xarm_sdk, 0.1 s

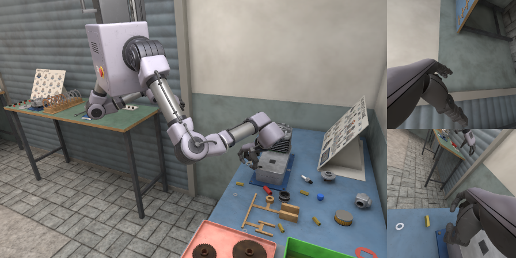R 382 -365 93, -1 4 -100, 9 100 3, 14, tips 15 26 109, 23 67 109, 5 43 74, -11 40 66, -27 37 59. L 345 282 169, 24 63 -74, -96 26 -8, 96, tips 15 12 123, 26 -105 124, 5 -106 125, -16 -106 122, -40 -102 103. Base. Camera -258 -1063 707, 44 80 -42, 86 -50 -6
right.set_servo_cartesian([382.1, -365.4, 93.1, 178.0, -0.8, 174.8])
right.set_gripper_position(128)
right.move_thumb(15.4, 25.8, 108.6)
right.move_index(22.7, 67.2, 109.4)
right.move_middle(5.0, 43.3, 74.4)
right.move_ring(-11.3, 40.3, 65.7)
right.move_little(-27.0, 37.4, 59.2)
left.set_servo_cartesian([344.9, 281.8, 169.2, -173.4, 42.0, -100.9])
left.set_gripper_position(850)
left.move_thumb(15.0, 12.0, 123.1)
left.move_index(25.9, -105.4, 124.4)
left.move_middle(5.0, -106.2, 125.3)
left.move_ring(-16.1, -106.3, 121.7)
left.move_little(-39.7, -102.0, 103.2)
base.move(0.0, 0.0, 0.0)

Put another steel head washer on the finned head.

right.set_servo_cartesian([341.2, -379.4, 64.1, 178.0, -0.8, 180.3])
right.set_gripper_position(133)
right.move_thumb(15.5, 25.3, 108.6)
right.move_index(22.5, 67.3, 109.4)
right.move_middle(5.0, 43.3, 74.5)
right.move_ring(-11.4, 40.3, 65.3)
right.move_little(-27.0, 37.4, 59.1)
left.set_servo_cartesian([344.5, 281.4, 168.9, -173.5, 42.1, -100.9])
